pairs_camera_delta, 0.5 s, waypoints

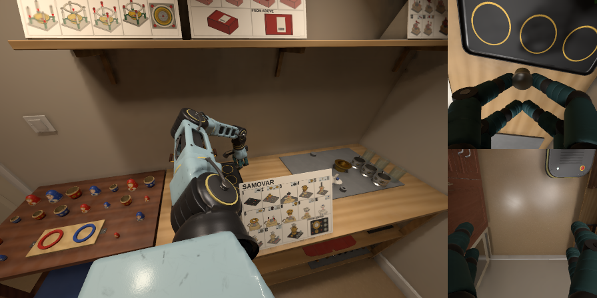R 372 494 -257, 0 81 59, -21 -57 79, 112, tips 19 -66 131, 19 66 131, -19 66 131, -19 -66 131. L 96 93 851, 14 77 63, -38 -54 75, 14, tips 19 15 130, 19 -15 130, -19 -7 128, -19 7 127. Base. Head 78 36. Camera 1517, 0 -81 -59

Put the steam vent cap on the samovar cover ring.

R: position x=-1 y=+0 z=+0 | L: position x=-132 y=-136 z=-22 rotation rx=-0.1 ry=-25.6 rz=-18.5 grip=-14 thumb thumb_x=+0 thumb_y=-7 thumb_z=-3 index index_x=+0 index_y=+11 index_z=-4 middle middle_x=+0 middle_y=+2 middle_z=-1 ring ring_x=+0 ring_y=-2 ring_z=-1 | base forward=+0 left=+0 turn_left=+0.0
